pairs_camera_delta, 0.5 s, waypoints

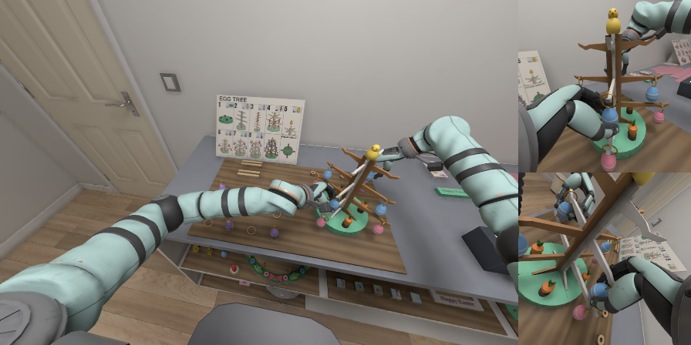R 376 7 586, -2 72 69, -92 -29 27, 22, tips 13 21 104, 20 55 105, 5 56 106. L 217 93 510, 68 62 39, -37 75 -55, 23, tips 13 -21 104, 20 -57 105, 5 -56 105. Base. Head 10 41. Camera 583, -1 -71 -70

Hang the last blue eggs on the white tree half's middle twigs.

R: position x=-5 y=+8 z=+3 rotation rx=-0.2 ry=-0.7 rz=+0.7 grip=-15 thumb thumb_x=+0 thumb_y=+4 thumb_z=-1 index index_x=+0 index_y=-2 index_z=-1 middle middle_x=+0 middle_y=-2 middle_z=-1 | L: position x=+5 y=+4 z=+8 rotation rx=+0.0 ry=+0.3 rz=-0.3 grip=-15 thumb thumb_x=+0 thumb_y=-4 thumb_z=-1 index index_x=-1 index_y=+3 index_z=-1 middle middle_x=+0 middle_y=+1 middle_z=+0 | base forward=+0 left=+0 turn_left=+0.0
